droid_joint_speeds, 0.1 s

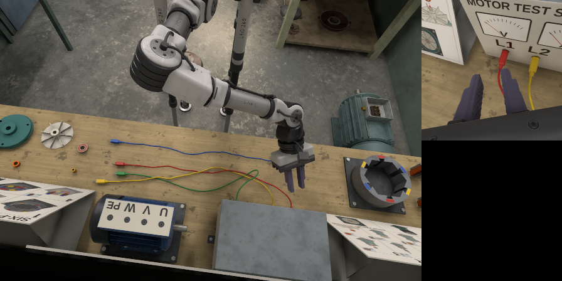R joints 11 106 -112 117 46 -60 -82, 698 360 123, 61 32 -72, 46 -89 -1, 25. Torso joints 674. Camera 966 106 854, -46 -2 -89, -12 99 4

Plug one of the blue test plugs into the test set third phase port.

[0.30, 0.15, 0.03, 0.22, 0.02, 0.61, -0.54, 0.77, 0.000]
